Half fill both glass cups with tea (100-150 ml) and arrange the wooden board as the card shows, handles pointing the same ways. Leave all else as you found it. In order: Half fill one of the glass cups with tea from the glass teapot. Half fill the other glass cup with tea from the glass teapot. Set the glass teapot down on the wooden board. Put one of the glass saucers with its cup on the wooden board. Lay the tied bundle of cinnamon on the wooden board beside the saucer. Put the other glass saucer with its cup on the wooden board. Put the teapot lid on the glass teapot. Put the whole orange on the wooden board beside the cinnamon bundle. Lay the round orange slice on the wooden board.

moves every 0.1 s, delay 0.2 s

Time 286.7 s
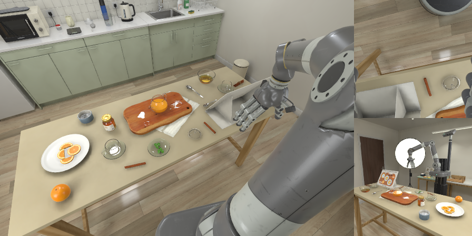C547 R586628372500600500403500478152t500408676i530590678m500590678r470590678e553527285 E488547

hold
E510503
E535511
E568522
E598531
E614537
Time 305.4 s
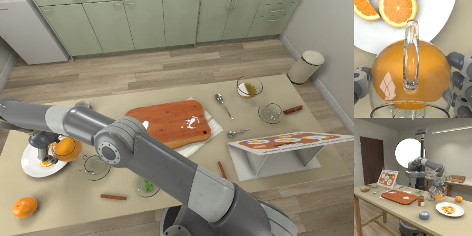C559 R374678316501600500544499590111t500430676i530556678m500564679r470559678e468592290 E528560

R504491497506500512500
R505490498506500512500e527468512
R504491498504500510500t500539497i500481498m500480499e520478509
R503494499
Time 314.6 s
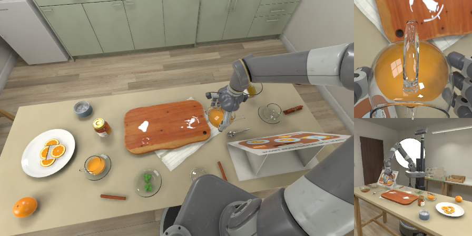C559 R553667355492600500504500600111t500430676i530555678m500564678r470559678e590538282 E528560

R551502523500497499500
R550505523501496499500
R549507522501497499500
R542510519500498499500
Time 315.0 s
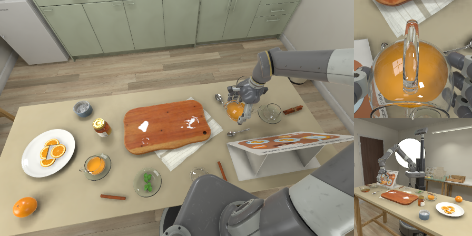C559 R576668364492600499499501600111t500430676i530555678m500564678r470559678e601545284 E528560

R533513516500498499500e515521510
R520514511501498499500
R511513506
R503507502
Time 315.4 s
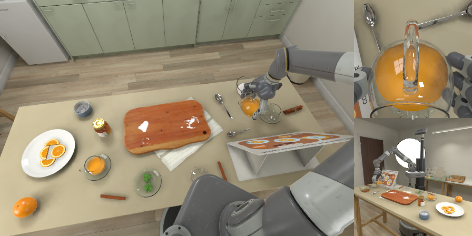C559 R595673373492600499495501600111t500430676i530555678m500564678r470559678e608555288 E528560

R500501500
hold
hold
hold
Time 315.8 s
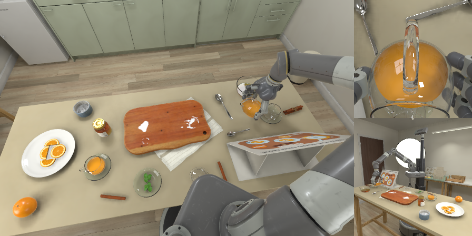C559 R598677375492600500494500600111t500430676i530555678m500564678r470559678e610558290 E528560

hold
hold
R498499499
hold
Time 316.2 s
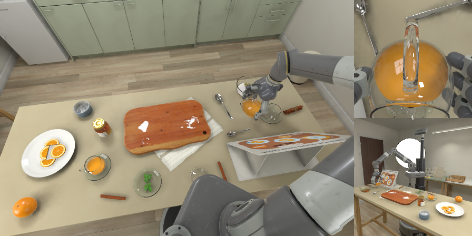C559 R598677375493600500494500600111t500430676i530555678m500564678r470559678e610558290 E528560

hold
hold
R501496500500500505500
R502494500499500510500
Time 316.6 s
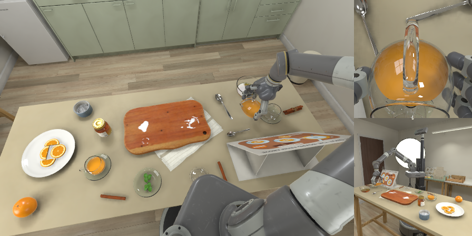C559 R597677375493600500494500600111t500430676i530555678m500564678r470559678e610558290 E528560

R505492499499500512500
R505491500499500514500
R505491500499500514500
R505492500500500512500
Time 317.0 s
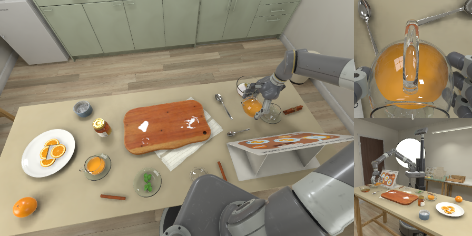C559 R597675375481598499494500600111t500430676i530555678m500564678r470559678e615561288 E528560

R503494500500500508500
R501496500
hold
hold
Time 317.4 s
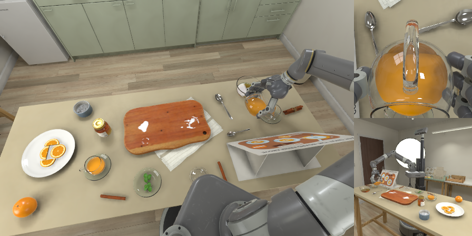C559 R599672375464593498494500600111t500430676i530555678m500564678r470559678e621568286 E528560

R501498499500500501500
hold
R501498500
hold
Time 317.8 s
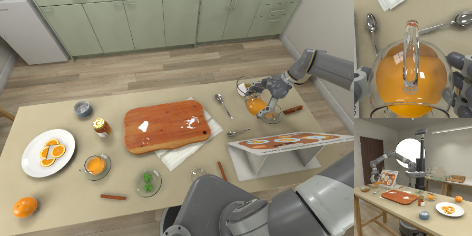C559 R599672375463593498494500600111t500430676i530555678m500564678r470559678e621568286 E528560

R500498500500500501500
R501497499
hold
hold
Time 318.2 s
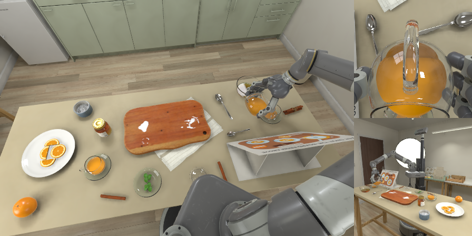C559 R599672375461592498494500600111t500430676i530555678m500564678r470559678e622569285 E528560

R500498500500500501500
hold
hold
R500498500
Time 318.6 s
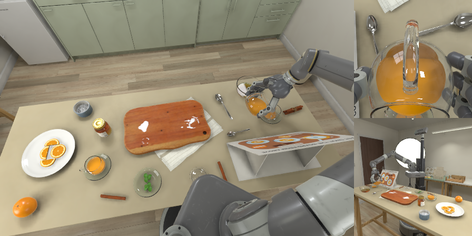C559 R600671375460592498494500600111t500430676i530555678m500564678r470559678e622569285 E528560

R500498500499500501500
R501498500
hold
R500498499
